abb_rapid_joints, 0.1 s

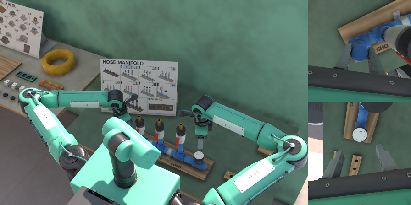R joints 112 34 -98 117 -72 86 148, 472 -97 220, 0 1 -100, 92 39 0, 65. L joints 102 70 -105 129 -95 73 -155, 475 291 112, 18 -12 -98, -57 -82 0, 33. Torso joints 546. Base. Camera -440 -440 1443, 59 37 -71, 49 -87 -5
T_ROB_R: MoveAbsJ [111.7,34.4,-98.1,116.7,-72.1,85.7,147.7], vmax, fine, tool0;
T_ROB_R: g_MoveTo 64.5;
T_ROB_L: MoveAbsJ [102.0,69.7,-105.2,128.8,-94.7,72.9,-155.2], vmax, fine, tool0;
T_ROB_L: g_MoveTo 32.9;
Set_torso [546.1];
Set_base [0.0,0.0,0.0];

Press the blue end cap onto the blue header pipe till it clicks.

T_ROB_L: MoveAbsJ [100.9,69.7,-105.7,129.2,-96.1,71.9,-154.6], vmax, fine, tool0;
T_ROB_L: g_MoveTo 0.2;
Set_base [-0.1,-0.1,0.0];
